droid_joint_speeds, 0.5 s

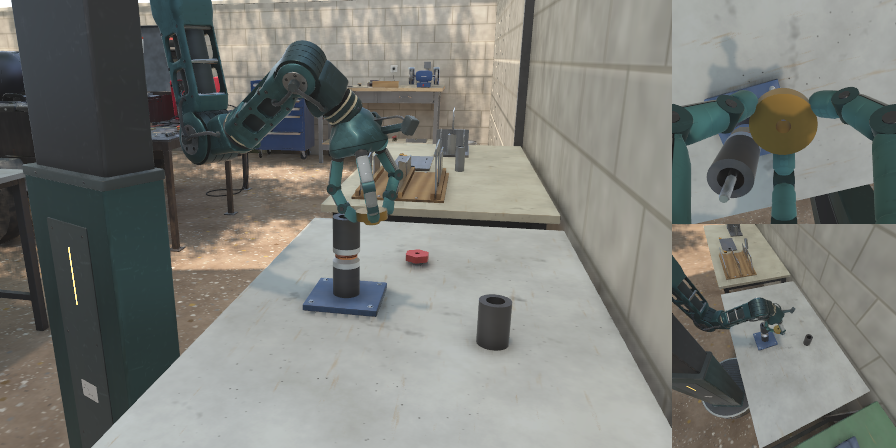R joints 96 6 118 41 -96 116, 118 -386 187, 2 -23 -97, -93 36 -10, 44, tips 0 -30 152, 26 15 152, -27 16 152. Torso joints 787. Base. Camera -617 -855 419, 77 57 -28, 59 -81 -1

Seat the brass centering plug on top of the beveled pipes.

[-0.25, -0.18, 0.49, -0.07, -0.27, 0.36, 0.80, 0.000, 0.000, 0.000, 0.000, 0.000, 0.000, 0.000, 0.000, 0.000, 0.000, 0.000, 0.000, 0.000]
